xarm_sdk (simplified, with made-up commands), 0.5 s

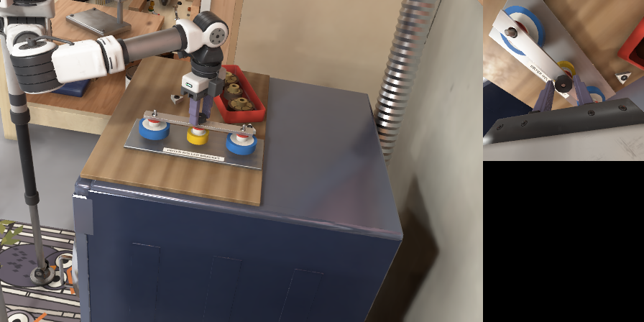R 706 -142 98, 0 0 -100, 51 86 0, 37. Base. Camera 784 -1221 773, 3 81 -59, 99 7 15
arm.set_servo_cartesian([706.5, -142.4, 98.4, 180.0, 0.1, 149.2])
arm.set_gripper_position(289)
base.move(0.0, 0.0, 0.0)

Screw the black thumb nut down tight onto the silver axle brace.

arm.set_servo_cartesian([706.6, -142.6, 97.9, 179.8, 0.1, 192.3])
arm.set_gripper_position(4)
base.move(-0.1, -0.2, 0.0)
